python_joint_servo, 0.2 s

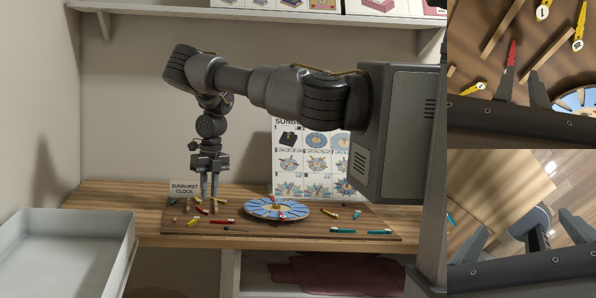R joints 133 43 -118 132 -71 25 -154, 402 -283 258, 0 0 -100, -50 -87 0, 110. L joints 104 52 -126 88 -65 10 -29, 528 465 66, 0 -1 -100, 43 -90 1, 23. Torso joints 712. Camera -963 526 488, 98 -6 -19, -6 -100 5
right.servo_j([2.329, 0.746, -2.064, 2.308, -1.244, 0.436, -2.692])
right.gripper.move(0.110)
left.servo_j([1.815, 0.901, -2.200, 1.537, -1.135, 0.169, -0.503])
left.gripper.move(0.023)
torso.move(0.712)

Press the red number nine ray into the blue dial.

right.servo_j([2.328, 0.747, -2.066, 2.305, -1.245, 0.434, -2.697])
left.servo_j([1.753, 0.932, -2.157, 1.501, -1.140, 0.135, -0.518])
